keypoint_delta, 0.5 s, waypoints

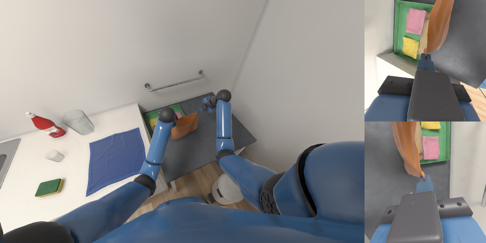R 119 610 569, -45 83 33, -41 -52 75, 2. L -71 610 466, -1 88 48, 42 44 -79, 2. Base. Head -10 52. Camera 1630, 0 79 61, 100 0 0

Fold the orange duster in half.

R510522476501499505499493511 L514519482494504492490500500 B500500500
